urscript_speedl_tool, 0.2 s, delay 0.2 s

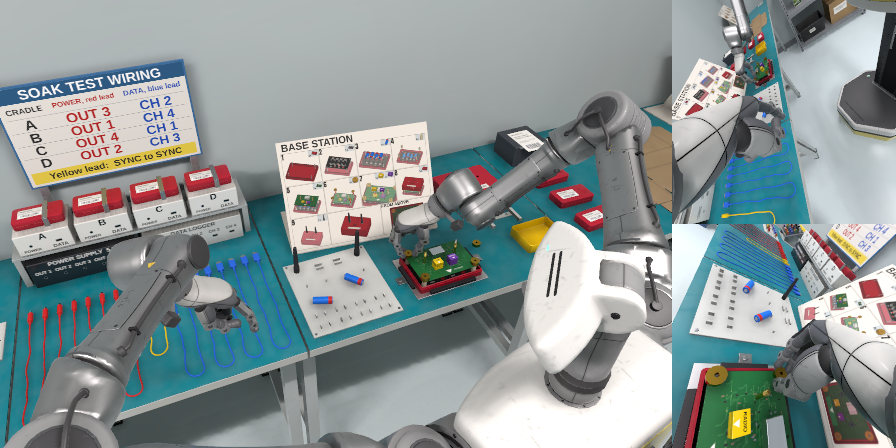R 174 946 1005, 0 100 0, -99 0 17, 13, tips 16 34 134, 26 63 136, 6 63 135, -11 47 60. L -224 767 598, -12 99 -8, -80 -14 -59, 0, tips 27 -85 102, 31 -119 131, 6 -44 70, -11 -41 63. Base. Camera 998, -1 65 76, 100 1 0

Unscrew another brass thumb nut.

speedl(in_tool([0.007, -0.018, 0.011, 0.05, 0.03, -0.32]), a=5) # right
rq_move(254) # right
set_thumb([0.000, 0.000, 0.000]) # right
set_index([0.000, 0.000, 0.000]) # right
set_middle([0.000, 0.000, 0.000]) # right
set_ring([0.000, 0.000, 0.000]) # right
speedl(in_tool([0.001, -0.003, -0.002, 0.00, 0.00, 0.00]), a=5) # left
rq_move(255) # left
set_thumb([0.000, 0.000, 0.000]) # left
set_index([0.000, 0.000, 0.000]) # left
set_middle([0.000, 0.000, 0.000]) # left
set_ring([0.000, 0.000, 0.000]) # left
set_base([0.000, 0.000, 0.00])
